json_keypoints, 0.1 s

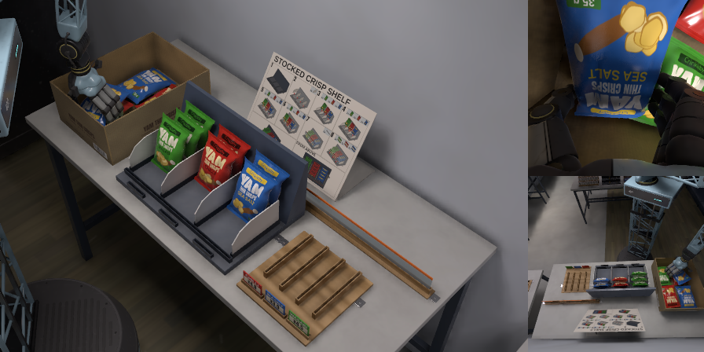R 267 501 25, 6 0 -100, 86 -51 6, 129, tips 0 -76 176, 30 75 178, 0 75 179, -30 75 179. Base. Camera 553 -1256 1472, 11 69 -72, 99 -16 0
{"arm": {"points": [259.0, 501.8, 145.2, 202.9, 539.4, 21.3, 330.1, 463.1, 29.7], "thumb": [0.0, -76.5, 176.2], "index": [30.3, 74.8, 178.3], "middle": [0.0, 75.4, 178.6], "ring": [-30.3, 75.0, 178.5]}, "base": [0.0, 0.0, 0.000]}

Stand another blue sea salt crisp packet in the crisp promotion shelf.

{"arm": {"points": [260.8, 500.6, 145.0, 206.3, 537.7, 21.2, 330.5, 462.9, 29.3], "thumb": [0.0, -74.5, 176.2], "index": [30.3, 72.8, 178.3], "middle": [0.0, 74.3, 178.6], "ring": [-30.3, 74.0, 178.6]}, "base": [-0.2, 0.0, 0.000]}
